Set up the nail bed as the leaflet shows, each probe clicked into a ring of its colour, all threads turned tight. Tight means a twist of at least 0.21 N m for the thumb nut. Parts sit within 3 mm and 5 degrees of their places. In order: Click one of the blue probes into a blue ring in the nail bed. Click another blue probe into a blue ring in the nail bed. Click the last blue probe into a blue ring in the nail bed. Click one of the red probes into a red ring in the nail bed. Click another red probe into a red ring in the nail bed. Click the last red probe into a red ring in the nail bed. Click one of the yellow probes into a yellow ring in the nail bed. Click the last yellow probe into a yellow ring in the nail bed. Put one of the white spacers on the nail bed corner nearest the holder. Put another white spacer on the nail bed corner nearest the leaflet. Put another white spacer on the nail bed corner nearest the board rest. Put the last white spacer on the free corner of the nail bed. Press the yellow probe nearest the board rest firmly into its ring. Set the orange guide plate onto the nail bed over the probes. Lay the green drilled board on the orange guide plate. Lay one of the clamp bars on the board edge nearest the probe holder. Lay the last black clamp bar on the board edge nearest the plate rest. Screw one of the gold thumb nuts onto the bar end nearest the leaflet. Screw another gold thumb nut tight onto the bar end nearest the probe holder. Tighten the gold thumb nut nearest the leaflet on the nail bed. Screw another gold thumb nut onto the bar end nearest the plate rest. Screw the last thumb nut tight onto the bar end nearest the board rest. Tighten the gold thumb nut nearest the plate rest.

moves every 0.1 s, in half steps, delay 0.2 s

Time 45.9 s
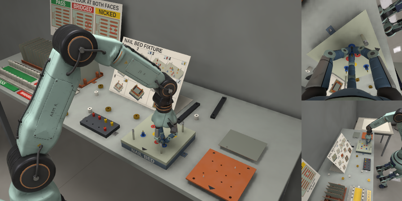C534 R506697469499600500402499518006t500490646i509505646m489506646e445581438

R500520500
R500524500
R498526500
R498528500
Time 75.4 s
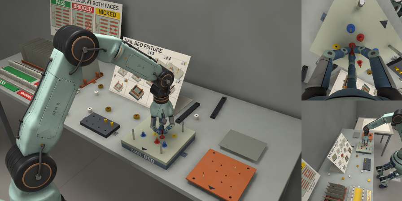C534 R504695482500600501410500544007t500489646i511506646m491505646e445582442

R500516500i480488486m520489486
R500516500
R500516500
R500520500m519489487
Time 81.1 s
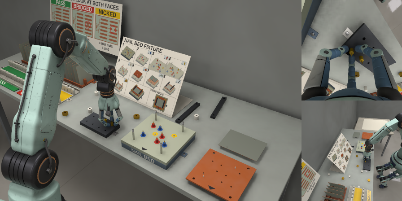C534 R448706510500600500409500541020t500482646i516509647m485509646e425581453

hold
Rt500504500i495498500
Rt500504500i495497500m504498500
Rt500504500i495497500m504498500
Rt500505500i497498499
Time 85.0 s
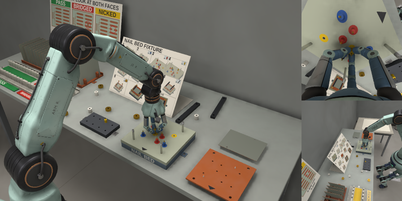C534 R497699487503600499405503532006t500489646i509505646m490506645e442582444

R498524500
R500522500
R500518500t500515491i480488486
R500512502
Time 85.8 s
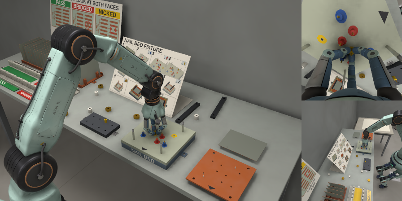C534 R496701487503600499405503532006t500489645i509505645m490505645e442583445

hold
Rt500508496i489494494m510494494
Rt500499500i499500500m501500500
R500500502t500498500i502501500m498501500
Rt500496500i503502500m497502500
R500500500
Rm498501500
Ri502501500
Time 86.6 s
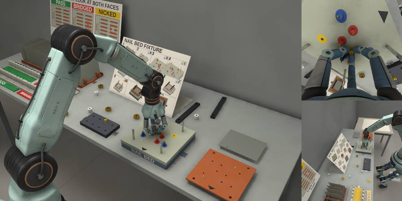C534 R496700487503600499405503532011t500486646i511506646m489506645e442583445

Rt500499500i503501500m498501500
R500496500t500498501m498501501
R500486500i502501501
R494470503m498501501
R483458508i501501500
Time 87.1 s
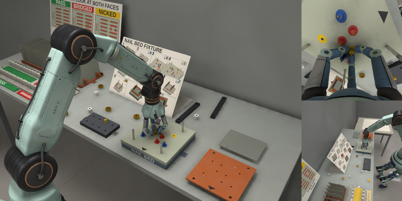C534 R496700487503600499405503532017t500483646i514508646m486508646e442583445

R461462519500500502500
R433478534
R418492544
R414498546
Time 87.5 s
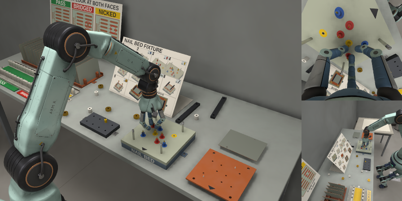C534 R492693489502600499405503532020t500482647i515509646m484509647e438580442

R412500545502500502500
R411500547
R411500547
R412502545
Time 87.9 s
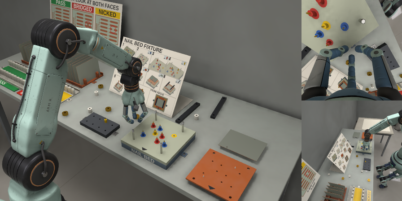C534 R474692499502600499405502532020t500482647i516509646m484509647e430577443

R412502545502500502500
R412502545
R422510541
R435522534501498504500
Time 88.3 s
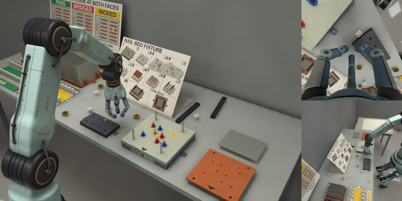C534 R454692509502600499405502532020t500482647i516509646m484509647e424577446

R459530523
R485530508
R498520502
R500510500
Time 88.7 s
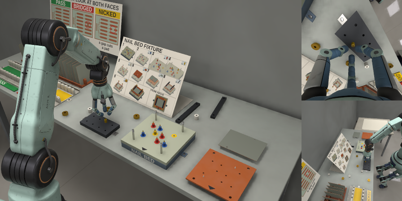C534 R440696516500600500405500531020t500482647i516509646m484509647e421579451

hold
hold
hold
hold
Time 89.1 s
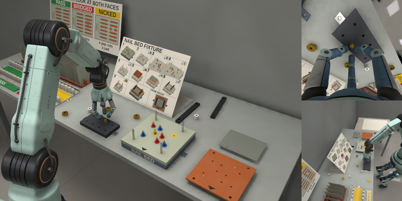C534 R440699517500600500405500531020t500482647i516509646m484509647e422580452

R500506498
R500516498
R500524498
R500528498
R500524498500502500500
R500518500
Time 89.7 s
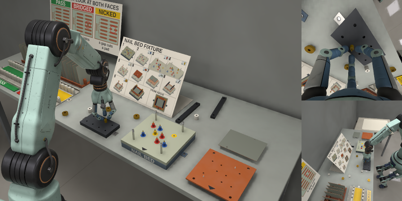C534 R440702516500600500405500531020t500482647i516509646m484509647e422581454

R500510500
hold
hold
hold
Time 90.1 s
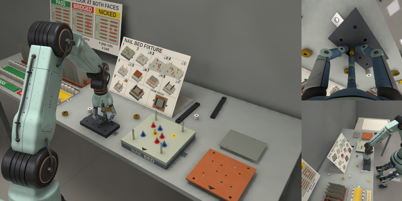C534 R440706516500600500405500532020t500482647i516509646m484509647e423583456

Rt500505500i496498500m504498500
hold
Rt500505500i496498500m504498500
Rt500505500i496498500m505498500
Rt500505500i496498500m505498500
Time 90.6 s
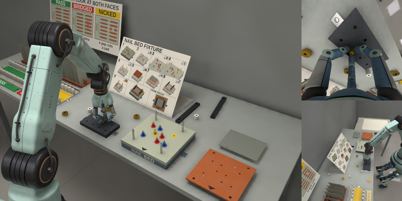C534 R440706516500600500405500532013t500486647i513508646m487507647e423583456

Ri496497500m502498500
Rt500503498i497498498m504497497
Rt500507496i492495495m509494494
Rt500511493i487492491m514491490
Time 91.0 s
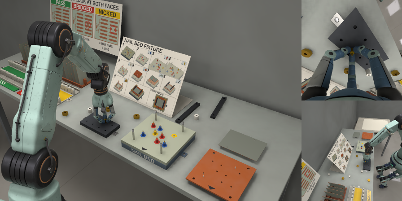C534 R440706516500600500405500532009t500489648i511507647m489507648e423583456

hold
R500492500m513492492
R500478500
R513464496
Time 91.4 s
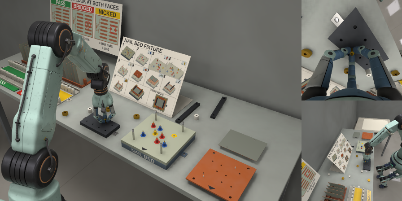C534 R440706516500600500405500532007t500490646i510506646m490506646e423583456

R536458484
R562462473
R585472462
R598482458
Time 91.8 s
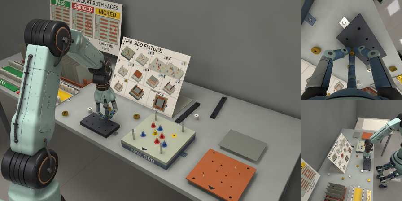C534 R445698514500600500405500532007t500490646i510506646m490506646e423580451

R600488456498500498500
R600488456
R598488458
R600488458
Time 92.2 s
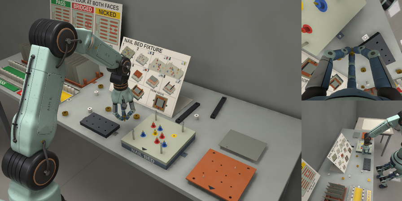C534 R466694505500600500405500532007t500490646i510506646m490506646e428579446

R600488458498502500500
R600488456
R600488456
R598488458
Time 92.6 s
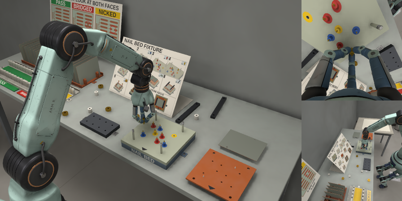C534 R488691495500600500406500533007t500490646i510506646m490506646e436580444

R598490456
R587500463
R564516474
R536524484
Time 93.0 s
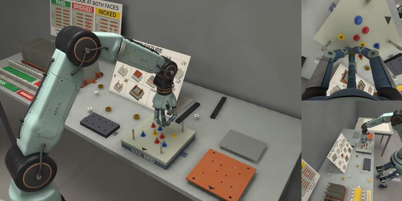C534 R509689486499600500406500533007t500490646i510506646m490506646e445584443

R515526494
R502520498
hold
Ri487494492
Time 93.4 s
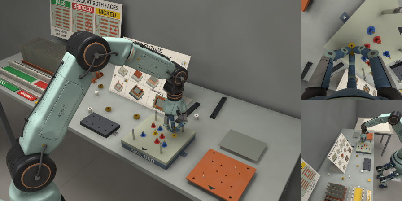C534 R516694483500600500406500533007t500490646i510506646m490506646e452588444

R500500500
hold
hold
hold
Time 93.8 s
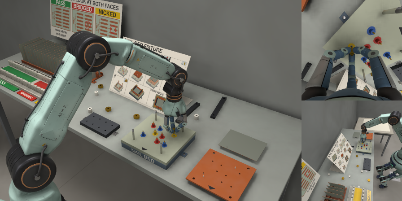C534 R516695483500600500406500533007t500490646i510506646m490506646e452588444

hold
R502506502t500515492i482490488m518489488
R501512504t500516491i480489486m520488487
R501516504502500498500
R502516502
R500516500
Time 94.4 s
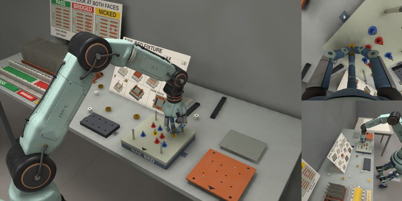C534 R517696483500600500406500533006t500490646i510506645m490506646e453589444

R500518500
R500522502
R498524502
R498528500
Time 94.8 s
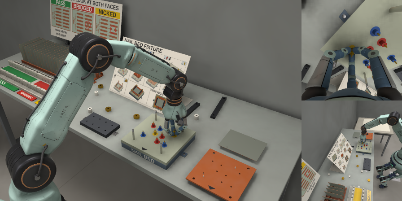C534 R517700483501600501406501533006t500490646i509506645m490506646e454590445

R500532500
R500520502t500516491i481489488m521488486
R500516502
R500508502
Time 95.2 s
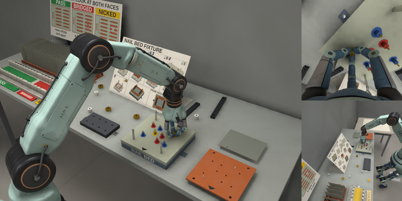C534 R517701483502600501406501533006t500490646i510506645m491506646e454590445

R500500502
R500500500
R500500500
hold
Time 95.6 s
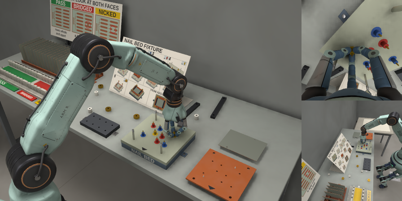C534 R517701483501600500406501533006t500490646i510506645m491506646e454590445

hold
Rt500508496i490494494m511494494
Rt500499500i499500500m501500500
R500502502t500498500i502501500m498501500
Rt500496500i503502500m497502500
Rt500489500i509505500m491505500
Rt500488500i511506500m490505500
Ri507504500m491505500
Ri503502500m493503500
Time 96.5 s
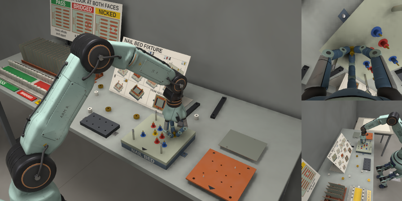C534 R517701484501600500406501533015t500485646i514508646m487508646e454590445

Rt500499500i500500501m497502501
Rt500504499i496498499m505497499
Rt500511496i488494495m514492495
Rt500517493i481490490m521488489
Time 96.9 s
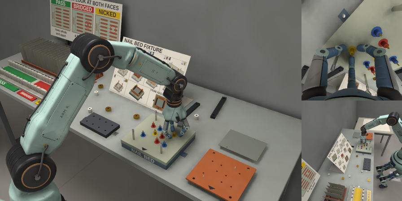C534 R517701484501600500406501533033t500475646i521512646m479512646e454590445

R500494500t500497502i503502502m497502502
R500480500t500491504i509505505m490506505
R496460503t500488504i511507505m487508505
R483444508500498500500t500495501i506503502m494504502
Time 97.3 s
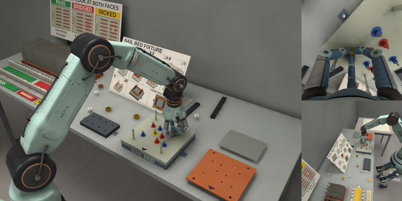C534 R517701484501600500406501533010t500487643i511507642m490505642e454590445

R461448521500494500500t500499500i502501500m498501500
R433470540500494502500t500501500
R413492552498494502500i499499500
R408502557500492500500
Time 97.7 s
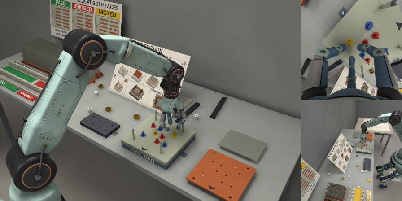C534 R513691486501600501405501531033t500476647i521512647m479512647e448585443

R408506557500492500500
R408508555500494502500
R409508553500494502500
R408506555502494500500
